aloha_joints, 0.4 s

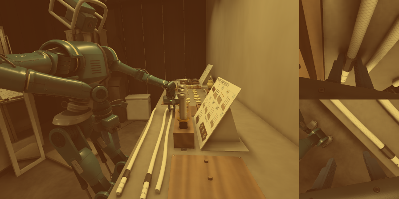R joints 68 90 -95 135 -108 62 -10, 286 -313 83, 8 14 -99, 84 -54 0, 55. L joints 51 48 -71 87 -133 92 -51, 470 371 7, 0 39 -92, -100 -1 0, 22. Torso joints 415. Base. Camera 562 -882 388, -20 95 -23, 98 19 -7
[0.898, 0.845, -1.243, 1.511, -2.314, 1.607, -0.894, 0.20, 1.183, 1.568, -1.662, 2.353, -1.889, 1.081, -0.174, 0.50, 0.415, 0.000, 0.000, 0.000]

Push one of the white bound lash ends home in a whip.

[0.912, 0.869, -1.223, 1.554, -2.282, 1.630, -0.894, 0.00, 1.183, 1.569, -1.663, 2.354, -1.890, 1.080, -0.174, 0.50, 0.415, 0.000, 0.000, 0.000]
